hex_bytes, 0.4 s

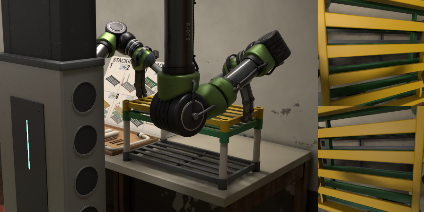R 202 317 1420, -19 90 39, 75 38 -53, 126, tips 0 -75 145, 12 74 147, -12 74 147. L -4 318 1590, 41 90 -11, 66 -38 -64, 126, tips 0 75 145, 12 -73 147, -12 -74 147. Base. Camera 541, 0 22 97, 100 -1 0

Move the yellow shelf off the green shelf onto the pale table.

82679F7D180080080008480080080080080080080080080081E8677D080080080008E800800800800800800800800800800800800
